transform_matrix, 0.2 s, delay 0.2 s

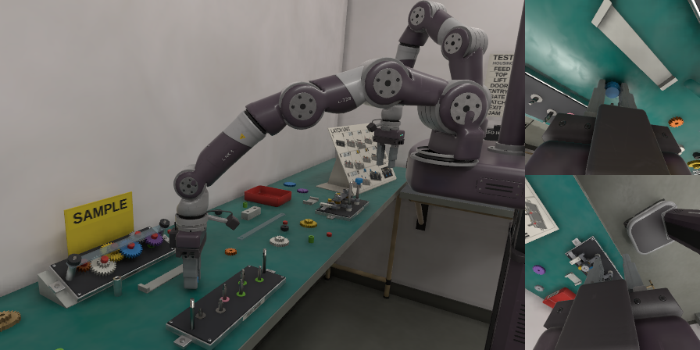R 291 -320 177, 0 0 -100, -94 34 0, 37. L 502 477 17, 0 0 -100, 50 -86 0, 27. Base. Camera -14 1056 450, 50 -83 -24, -85 -52 4
right matrix: -0.335 -0.942 -0.001 0.291 -0.942 0.335 0.002 -0.320 -0.001 0.002 -1.000 0.177; gripper: 0.037
left matrix: 0.865 0.503 -0.001 0.502 0.503 -0.865 0.003 0.477 0.000 -0.003 -1.000 0.017; gripper: 0.027
base: 0.000 0.000 0.000

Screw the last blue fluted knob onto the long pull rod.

right matrix: -0.368 -0.930 -0.003 0.287 -0.930 0.368 0.001 -0.329 0.000 0.003 -1.000 0.182
left matrix: 0.865 0.502 -0.003 0.503 0.503 -0.865 0.002 0.477 -0.002 -0.003 -1.000 0.036; gripper: 0.021
